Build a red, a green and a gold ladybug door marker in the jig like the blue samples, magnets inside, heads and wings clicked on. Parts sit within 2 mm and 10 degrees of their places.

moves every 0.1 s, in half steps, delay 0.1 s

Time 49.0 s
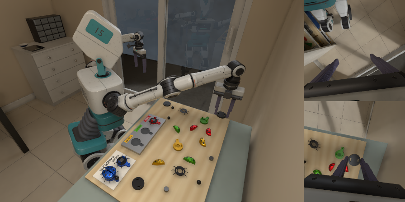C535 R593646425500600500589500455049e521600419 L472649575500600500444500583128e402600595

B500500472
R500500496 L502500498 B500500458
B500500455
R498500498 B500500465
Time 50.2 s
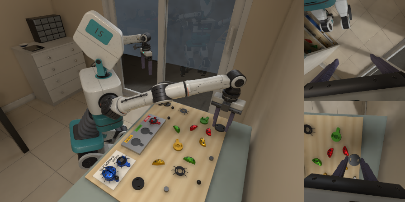C535 R581646402500600499580500439049e507595397 L486649565500600500456500590128e419600595

R424500526502530500500
R409502531500540500500
R397500534500550502500
R393500536502558502500
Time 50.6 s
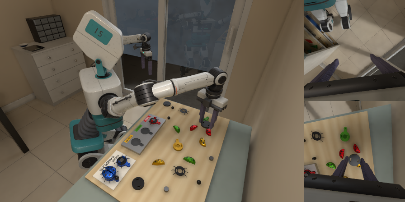C535 R562646408501600499558499419049e491587383 L486649565500600500456500590128e419600595

R393500536502564502500
R393500536502566504500
R395500536500564504500e442492468
R395500534500564502500e444498470
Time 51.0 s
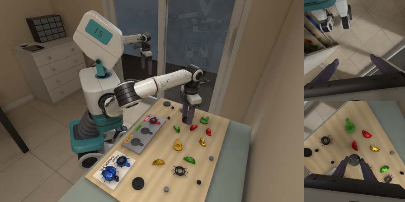C535 R539646416501600500514500401049e476583375 L486649565500600500456500590128e419600595

R395500534500564502500e448502472
R391500536502562504500e454510470
R389502538502558504500e456508475
R393506536500550502500e466510477
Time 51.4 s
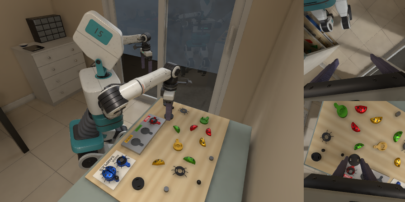C535 R516647424501600500469501405049e464584368 L486649565500600500456500590128e419600595

R407512531500540502500e469504486
R434522521500526504500e476500494
R467530512500512504500e490500499
R490528505e502504498
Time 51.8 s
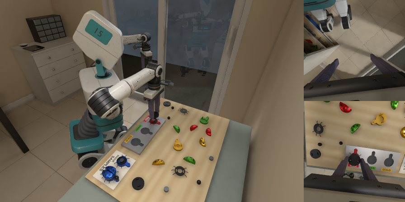C535 R502651429500600500450500414049e459585366 L486649565500600500456500590128e419600595

R498518500e504504496
R500510500
R500504500500502500500
hold
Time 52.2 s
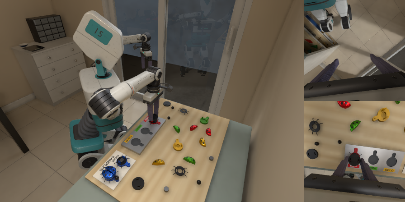C535 R501654429500600500449500414049e460585366 L486649565500600500456500590128e419600595

hold
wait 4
R500500498
R500500496
hold
